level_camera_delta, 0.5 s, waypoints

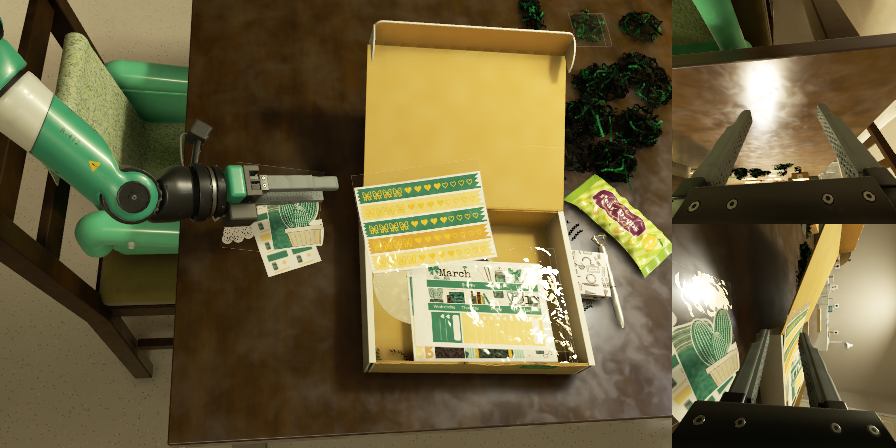R 46 688 406, 92 31 26, 35 -93 -13, 36. L -139 700 838, 53 84 4, -7 0 100, 80. Camera 1514, 9 88 46, 100 -10 0

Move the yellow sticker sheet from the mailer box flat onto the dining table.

R545502510500500500500 L500500500
